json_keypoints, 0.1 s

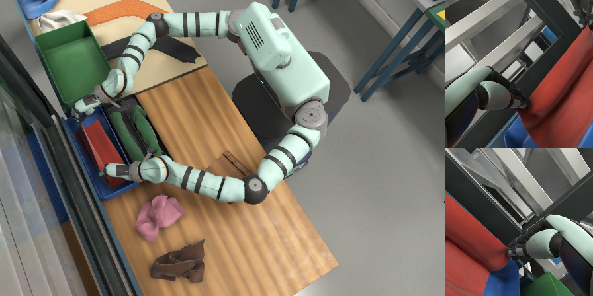R 816 -174 880, 51 0 -86, 86 0 51, 0, tips 15 38 105, 19 44 106, 5 36 104. L 811 45 871, 49 -30 -82, -75 33 -57, 0, tips 12 -40 104, 18 -39 104, 3 -41 107. Base. Camera 741 506 1938, -27 -31 -91, -87 49 8
{"right": {"points": [754.8, -173.5, 983.0, 807.3, -173.8, 874.6, 824.5, -173.9, 884.8], "thumb": [14.6, 38.4, 105.0], "index": [19.3, 43.7, 106.0], "middle": [5.5, 35.9, 104.4]}, "left": {"points": [752.3, 81.4, 969.5, 803.7, 48.7, 865.6, 818.6, 42.1, 877.1], "thumb": [11.5, -40.2, 104.3], "index": [18.4, -39.0, 104.5], "middle": [3.3, -41.4, 107.0]}, "base": [0.0, 0.0, 0.000]}

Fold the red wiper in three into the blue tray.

{"right": {"points": [763.4, -172.9, 990.8, 816.5, -173.2, 882.7, 833.7, -173.3, 893.0], "thumb": [15.2, 62.7, 94.1], "index": [15.3, 24.6, 97.0], "middle": [4.0, 31.0, 101.3]}, "left": {"points": [758.3, 83.0, 973.7, 811.3, 49.1, 871.0, 826.1, 42.6, 882.8], "thumb": [15.2, -62.4, 94.5], "index": [15.2, -25.3, 97.9], "middle": [4.2, -30.5, 101.2]}}
